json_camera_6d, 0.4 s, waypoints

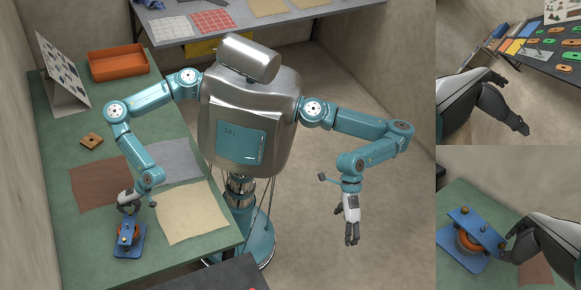R -342 257 1641, -4 68 73, -100 -1 -4, 17, tips 11 25 124, 16 71 125, 7 44 67. L 408 268 1379, -4 68 73, -16 -73 67, 96, tips 15 12 123, 21 -106 124, 4 -106 125. Base. Camera 1512, 3 -68 -73
{"right": {"position": [-0.342, 0.257, 1.641], "rotation": [0.022, 0.732, -0.680, -0.999, -0.012, -0.044], "gripper": 0.017, "thumb": [0.011, 0.025, 0.124], "index": [0.016, 0.071, 0.125], "middle": [0.007, 0.044, 0.067]}, "left": {"position": [0.408, 0.268, 1.379], "rotation": [-0.986, 0.097, -0.138, -0.165, -0.725, 0.668], "gripper": 0.096, "thumb": [0.015, 0.012, 0.123], "index": [0.021, -0.106, 0.124], "middle": [0.004, -0.106, 0.125]}, "base": [0.000, 0.000, 0.000]}

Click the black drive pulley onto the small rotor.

{"right": {"position": [-0.341, 0.240, 1.622], "rotation": [0.079, 0.732, -0.677, -0.996, 0.035, -0.078], "gripper": 0.020, "thumb": [0.014, 0.023, 0.124], "index": [0.015, 0.072, 0.125], "middle": [0.007, 0.043, 0.074]}, "left": {"position": [0.408, 0.268, 1.379], "rotation": [-0.986, 0.097, -0.138, -0.165, -0.725, 0.668], "gripper": 0.096, "thumb": [0.015, 0.012, 0.123], "index": [0.021, -0.106, 0.124], "middle": [0.004, -0.106, 0.125]}, "base": [0.000, 0.000, 0.000]}
